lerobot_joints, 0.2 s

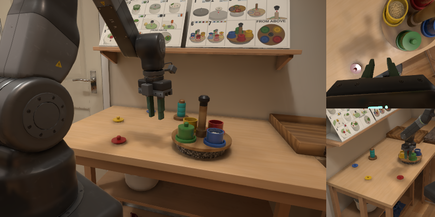R joints -16 24 110 -3 40 20, 446 32 982, 11 -1 -99, -4 -100 0, 33. Torso joints 496. Base. Camera -36 -376 1168, 76 60 -25, 62 -78 3
{"j1.pos": -15.7, "j2.pos": 24.3, "j3.pos": 110.1, "j4.pos": -3.4, "j5.pos": 39.7, "j6.pos": 20.4, "grip.pos": 30, "t1.pos": 496.2, "forward.pos": 0.0, "left.pos": 0.0, "turn_left.pos": 0.0}

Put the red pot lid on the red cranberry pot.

{"j1.pos": -22.9, "j2.pos": 25.6, "j3.pos": 109.9, "j4.pos": -0.7, "j5.pos": 42.8, "j6.pos": 21.6, "grip.pos": 30, "t1.pos": 496.2, "forward.pos": 0.0, "left.pos": 0.0, "turn_left.pos": 0.0}
